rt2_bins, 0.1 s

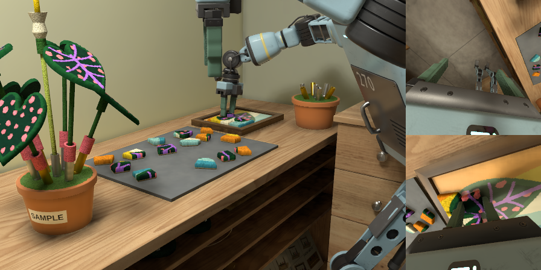R 399 -664 45, 11 11 -99, -69 -71 -16, 41. L 512 305 373, 0 -1 -100, 0 -100 1, 110. Base. Camera 553 1019 470, -3 -96 -29, -100 4 -2

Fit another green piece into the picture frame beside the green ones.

0 128 129 128 130 126 128 165 128 128 128 128 128 128 0 128 128 128
